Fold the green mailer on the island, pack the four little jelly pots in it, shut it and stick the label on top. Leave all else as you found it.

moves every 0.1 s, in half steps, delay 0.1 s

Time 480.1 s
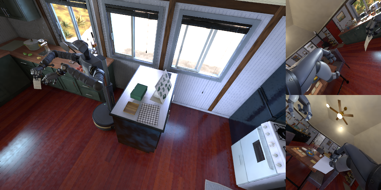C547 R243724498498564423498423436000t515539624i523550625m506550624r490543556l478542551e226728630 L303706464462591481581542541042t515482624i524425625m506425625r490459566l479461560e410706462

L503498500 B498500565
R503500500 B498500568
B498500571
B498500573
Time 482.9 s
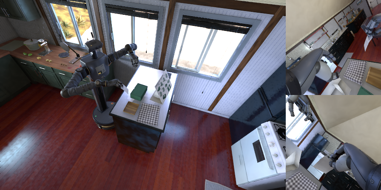C547 R461724487576564506564423505000t515539624i523550625m506550624r490543556l478542551e332728456 L490706551523591464451542576042t515482624i524425625m506425625r490459566l479461560e481706656

B498501558
B499501554
L499500498 B499501550
R499500498 B499501546
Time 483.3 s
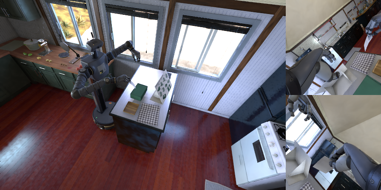C547 R478724506574564519562423516000t515539624i523550625m506550624r490543556l478542551e356728454 L495706574529591469438542566042t515482624i524425625m506425625r490459566l479461560e467706678

B498501542
L499498498 B498501538
B499501534
R499498498 B499501530
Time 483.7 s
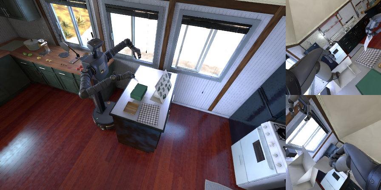C547 R487724522571564528560423524000t515539624i523550625m506550624r490543556l478542551e374728455 L496706591532591473430542558042t515482624i524425625m506425625r490459566l479461560e455706691

B499501524
B499501520
B499501515
R497500497 L499500496 B499501510
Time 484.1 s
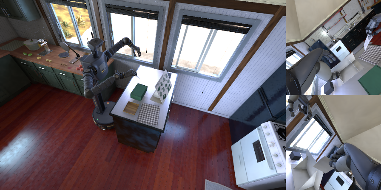C547 R492724531569564533558423528000t515539624i523550625m506550624r490543556l478542551e385728456 L496706601534591475426542553042t515482624i524425625m506425625r490459566l479461560e447706698

B500501506
L499500498
hold
hold
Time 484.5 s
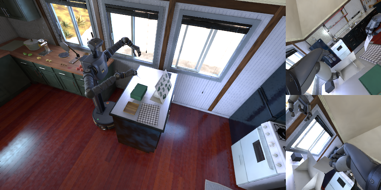C547 R493724533569564534557423529000t515539624i523550625m506550624r490543556l478542551e388728457 L495706603535591476426542552042t515482624i524425625m506425625r490459566l479461560e445706700

hold
hold
hold
hold
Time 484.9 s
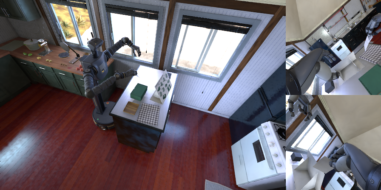C547 R493724533569564534558423529000t515539624i523550625m506550624r490543556l478542551e387728457 L495706603535591476426542552042t515482624i524425625m506425625r490459566l479461560e445706700

R507536520498512501500 L511534491498506507500t500496500i500504500m500503500 B500500500
R513570539498526501500 L518570481498512513500t500494500i500505500m500505500
R518586548502534499500 L526590481497516515500t500494500i500505500m500505500
R519586550502534499500 L527590479496516517500t500495500i500505500m500505500
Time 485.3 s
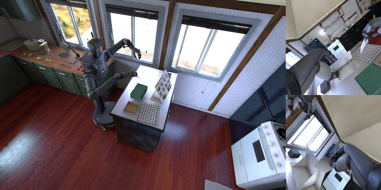C547 R494734538572565525561424522000t515539624i523550625m506550624r490543556l478542551e393736459 L497716600528592473426538556034t515477625i524429625m506429625r490459566l479461560e446709700

R516586549500534500500e568578555 L526590478494516518500i500502500m500502500e515530495
R513586549499536498500e569572565 L522590476496516517500t500499500i500502500m500501500
R513586549499536498500 L520590477496516517500t500495499i500503499m500503499r500500499
R516586549500534500500 L523592478496516517500t500499500i500501500m500501500r499500500
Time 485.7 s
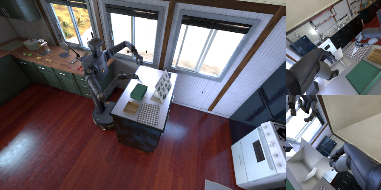C547 R498753548576564506564424505000t515539624i523550625m506550624r490543556l478542551e407754470 L502736595512594468429531564027t515474624i524432625m506432625r490459566l479461560e449716699

R519588550500534500500e552572590 L526592478496516517500
R518590551500536500500e547564597 L524592476496516517500t500502500
R516588549499536498500e537560601 L523590475496516517500
R514586546497534500500e528554600 L522588476496516517500r501500500
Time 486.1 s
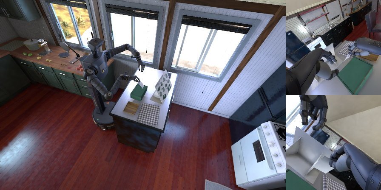C547 R502772558575564486563424488000t515539624i523550625m506550624r490543556l478542551e419770490 L507756589495593465434523572025t515473624i524433625m506433625r490460566l479461560e455724695

R508580530498530501500e515544582 L522590476496516517500
R505568515500524500500e504536560 L524590476497516515500
R501542504500514500500e499520533 L525592473497516515500
R499516498500506500500 L523592472496516517500
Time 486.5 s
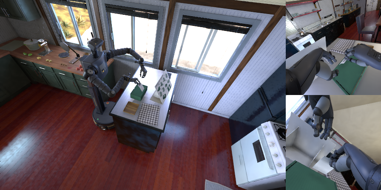C547 R504789564571564471559423476000t515539624i523550625m506550624r490543556l478542551e422780508 L512776584479591464441517579026t515474624i524433625m506433625r490460566l479461560e461735686

L523590475496516517500
L522590476497516515500
L520580480498514513500
L515564484498510510500
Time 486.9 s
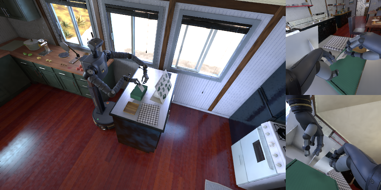C547 R503789563570564470559423475000t515539624i523550625m506550624r490543556l478542551e422781510 L516796579463586465449512585026t515474624i524433625m506433625r491460566l479461560e465749672

L509538489498506507500
hold
hold
hold
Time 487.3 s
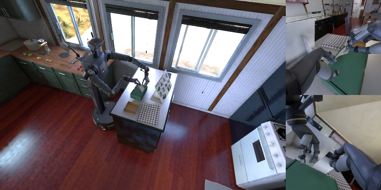C547 R503789563570564470559423475000t515539624i523550625m506550624r490543556l478542551e422781509 L517803577457584466452511587026t515474624i524433625m506433625r491460566l479461560e467755663

hold
hold
R500500500 L503500500
Le503490500
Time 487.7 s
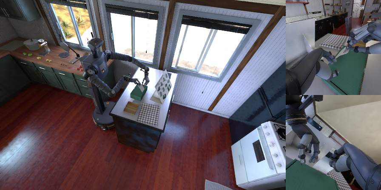C547 R503789563570564470559423475000t515539624i523550625m506550624r490543556l478542551e422780509 L517803577458584466452511587026t515474624i524433625m506433625r491460566l479461560e467755663

hold
hold
hold
R498514501
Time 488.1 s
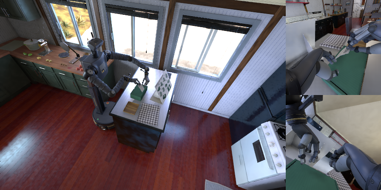C547 R503789563570564470559423475000t515539624i523550625m506550624r490543556l478542551e422781509 L518803577458584466452511587026t515474624i524433625m506433625r491460566l479461560e467754663

R498526501
R498526501
R496520501
R490516504
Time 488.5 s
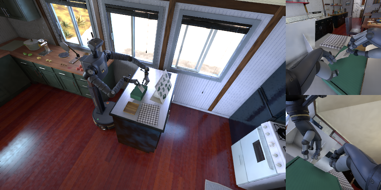C547 R503794563570564470559423475000t515539624i523550625m506550624r490543556l478542551e421782510 L518803577458584466452511587026t515474624i524433625m506433625r491460566l479461560e467754663

R482518507
R475522511
R475526511 L497500497
R477528510e491510505 L490502477
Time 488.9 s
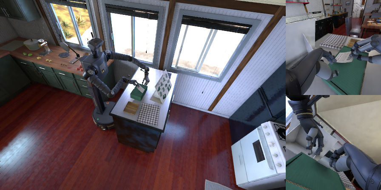C547 R499798565571564470559423475000t515539624i523550625m506550624r490543556l478542551e419785511 L518803577458584466452511587026t515474624i524433625m506433625r491460566l479461560e467754663

R479532510e491510505 L479506455
R482536507e490512506 L474510443
R485538505 L474514443
R490532504 L478520450
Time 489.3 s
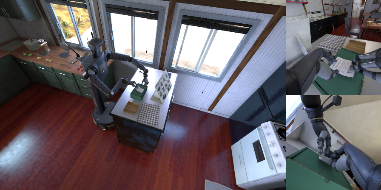C547 R495806567571564470559423475000t515539624i523550625m506550624r490543556l478542551e417788512 L514804568458584466452511587026t515474624i524433625m506433625r491460566l479461560e468754660

R496522501 L482524458
R498512501 L489524475
L496520493
L500518500
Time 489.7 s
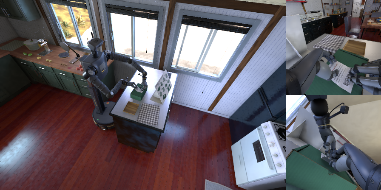C547 R494809567571564470559423475000t515539624i523550625m506550624r490543556l478542551e415790513 L510809560458584466452511587026t515474624i524433625m506433625r491460566l479461560e468757655

L500518500
L498520501
L498524501503500500500
hold
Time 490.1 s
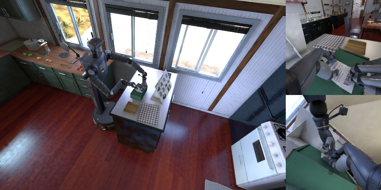C547 R494809567571564470559423475000t515539624i523550625m506550624r490543556l478542551e415790513 L510811560458584465452512587025t517473624i524433625m507434624r491460566l479461560e467759654

R502500499 Lt498501501m499498502
Lt497501501
hold
Rt500509497i499495498m499496498 Lm499498502
R504498499t500503499i500498499m500499499 Lt496501500m498497503
R506494498t500499500i500501500m500501500
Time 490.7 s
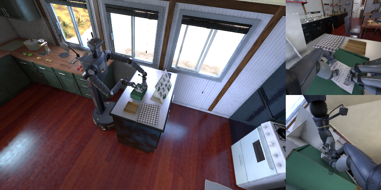C547 R494810567571564470559423475000t515539624i523550625m506550624r490543556l478542551e415790513 L511811560458584465452512587024t517473625i524433625m507434624r491460566l479461560e467759654

R506492498t500498500i500502500m500502500 Lt496502500
R504494499t500497500i500503500m500503500 Lt496501500
R500494500t500496500i500505500m500505500 Lt496501500m499496503
R496492501t500488500i500515501m500513501r500499502l501498502 Lm499495503
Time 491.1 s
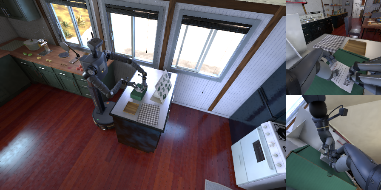C547 R494808567571564470559423475002t515536624i523552625m506552624r490543556l478542551e415789513 L510810560458584465452512587025t516474625i524433625m506435625r491460566l479461560e467759654

R491492505t499488499i500513500m500512501r500498506l501498505
R484492509t498490499m500509501r500499504l500499504 Lt495501500m499494503
R473492515t498494498r500499502l500499503 Lt495500500
R469494516r500500502l500500502 Lm499491504
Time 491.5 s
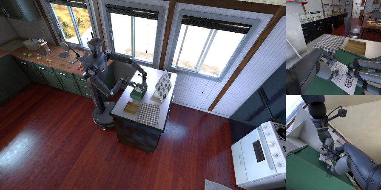C547 R493807567571564469559423475027t516523625i523565625m506565625r490541561l479540555e415789513 L510810559458584465452512587026t517475625i524433625m506437624r491460566l479461560e467759654

R467494520t498498499e498504504 L502526506m499490504
R466494522t498499499r500500502l500500502 Lt493497499m499488505
R475494517r500500502 Lt491495498m499487505
R491498505t500504501r500500502l500500502 Lm499487505
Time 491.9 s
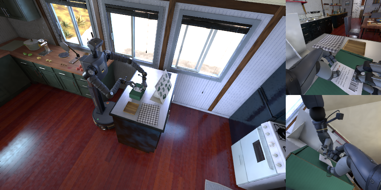C547 R487807570571563470558423475030t515521623i523566625m506566625r490541563l478540557e414791514 L510810560458584465452512587027t518477625i524433625m506436624r491460566l479461560e467759654

Rt501506501r500500502 Lt492497499
Lm499489504
Rr500499501 Lt493499499
Rr500499501
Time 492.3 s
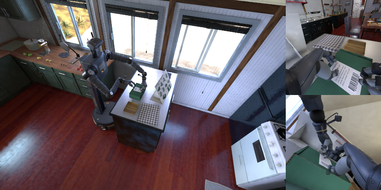C547 R485806571571564470559423475026t515526624i523566625m506566625r490541565l478539559e414791514 L510810560458584465452512587024t515473624i524433625m506434625r491460566l479461560e467759654

R509504495 Lm500488504
R513506494 L506526500t494500500
hold
Lt494501500m499487504
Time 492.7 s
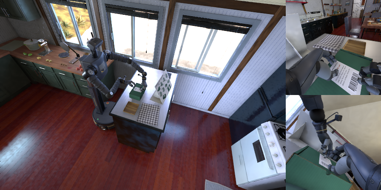C547 R486806571571564470559423475025t515527624i523566625m506566625r490540566l478540559e414791514 L510810560458584465452512587024t515472624i524433625m506434625r491460566l479461560e467759654

R507504496
Lt493502500
hold
R489486491501496504500t500491500i500509500m500510500 L503514500503498500500t494502501m499487505
R462458477503488513500t500483500i500518500m500518500 L497492503503494500500
R458442454503482519500t500483500i500517500m500517500e489472420 L490484506501494502500t495503501
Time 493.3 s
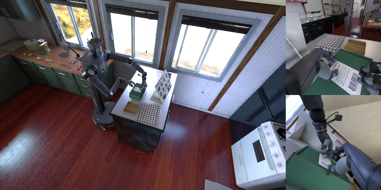C547 R485805570570565471560424475028t515525624i523568625m506568625r490540566l478540559e414791512 L510810560458584465451512587025t514472624i524433625m506432626r491460566l479461560e467758654

R476442426503482519500e483454398 L481490506t500502500m500497500
R493444409502482517500e471442387 L481506506t505500500m501508497
R500448402502482517500e460434386 L490524504m501511496
R504452401503484519500e451428391 L498526501t504499500
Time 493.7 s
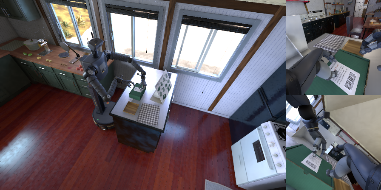C547 R479793556564574481572433483061t515508624i524585625m506585625r490540566l478540559e410782491 L507809561459584465449511585031t511475625i524433625m506424628r491460566l479461560e467757660

R507452401504484517500e442420399 L500522500m500506498
R507454410503484516500 L497510503m499506498
R504460420502486514500 L492490507m498506499
R504472444502490511500 L475482511t499500499m498505499e499482530
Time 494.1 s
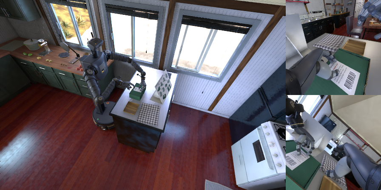C547 R480783535556582490582444491062t515508624i524585625m506585625r490540566l478540559e398765469 L507810561459584464449511585026t516473625i524433625m507430625r491460566l479461560e466758660

R500486476 L452488521m500501500e492480552
L449508523m501499501e490492546
L472524514t500501501m501498501
L494528502
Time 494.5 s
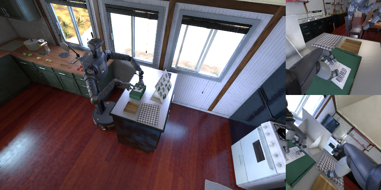C547 R480779528552585494585448495062t515508624i524585625m506585625r490540566l478540559e391759463 L499809565459584465449511585024t515473624i524433625m506434625r491460566l479461560e465755668

L503520497
L499508498t499500500m499498501
L494488502
L485480505m499498501
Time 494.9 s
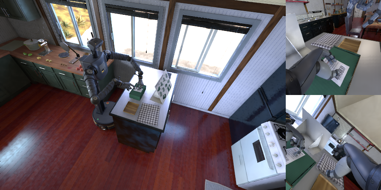C547 R479779528552585493585448495062t515508624i524585625m506585625r490540566l478540559e392759463 L498811565459584464449511585025t516474625i524433625m507434625r491460566l479461560e465756668

L478486508
R498498501 L475508508
L487526506
L498528501
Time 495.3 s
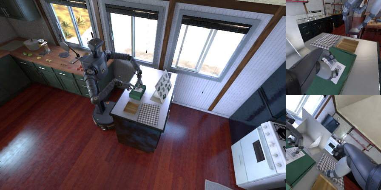C547 R480779528552585493585448494062t515508624i524585625m506585625r490540566l478540559e392759463 L494809567459584465449511585026t515474625i524433625m506432626r491460566l479461560e464755672

L503520500
L501498504502496496500t499509500i500492500m500490501e502482509
L501460510505488488500t499520500i500483500m500479501
L505432530507484483500t499521499i500483500m500477500
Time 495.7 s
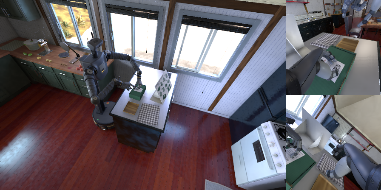C547 R480779528552585493585448494062t515508624i524585625m506585625r490540566l478540559e392759463 L493811567460585464448512585029t516475625i524431625m506431625r491460566l479461560e464755673

L508432559506484482500t500511500m500489500
L510446579506484482500t500502500m500499500
L511454586506484482500m500503500e464448571
L515458585506484482500
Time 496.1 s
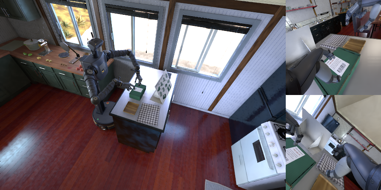C547 R480779528552585493585448494062t515508624i524585625m506585625r490540566l478540559e392759463 L496798578477590464440516578065t515493625i524415626m506412625r491460566l479461560e461740685

L515458582505484485500
L513462576505484485500
L511466567505486485500
L506476547505492490500
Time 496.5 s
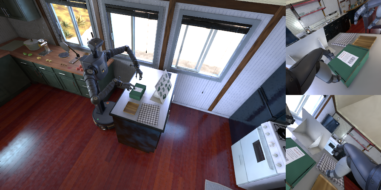C547 R480779528552585493585448494062t515508624i524585625m506585625r490540566l478540559e392759463 L500789596493594466433521571063t515492625i524414625m506414625r491460566l479461560e451733700

L504488520
L501500502500500500500
hold
hold
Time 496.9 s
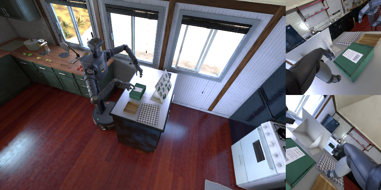C547 R480779528552585493585448494062t515508624i524585625m506585625r490540566l478540559e392759463 L501786603499594467431523569063t515492625i524414625m506414625r491460566l479461560e446732704

hold
hold
R497498503 L498500501
R494496502
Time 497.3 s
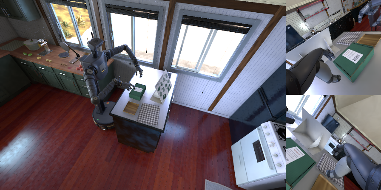C547 R480779528552585493585448494062t515508624i524585625m506585625r490540566l478540559e392759463 L500786603499594467431523569063t515492625i524414625m506414625r491460566l479461560e446732704

R494496502
hold
hold
L498500501
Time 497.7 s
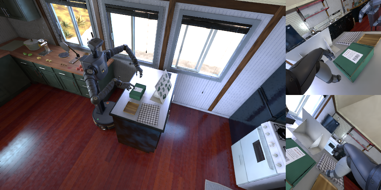C547 R479778529552585493585448494062t515508624i524585625m506585625r490540566l478540559e392758463 L500786603499594467431523569063t515492625i524414625m506414625r491460566l479461560e446732704

hold
hold
hold
hold
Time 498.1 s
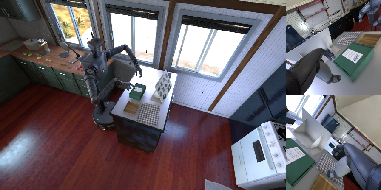C547 R479778529552585493585448494062t515508624i524585625m506585625r490540566l478540559e392758463 L500786603499594467431523569063t515492625i524414625m506414625r491460566l479461560e446732704

hold
hold
hold
hold
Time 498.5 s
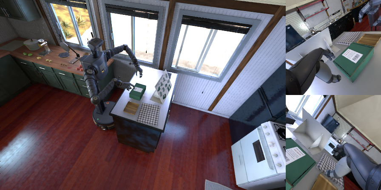C547 R479778529552585493585448494062t515508624i524585625m506585625r490540566l478540559e392758463 L500786603499594467431523569063t515492625i524414625m506414625r491460566l479461560e446732704

done
